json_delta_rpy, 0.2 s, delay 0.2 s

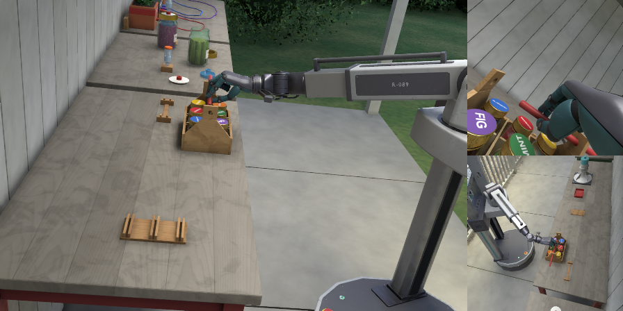R 557 -553 940, 66 -26 -70, 65 -28 71, 8, tips 14 36 122, 23 58 122, 7 59 123, -8 29 65, -17 31 57. Base. Camera 1219 848 1523, -43 -78 -45, -90 42 12

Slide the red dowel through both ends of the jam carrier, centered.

{"arm": {"position": {"x": 7.5, "y": 17.4, "z": -0.2}, "grip": 0.00}}
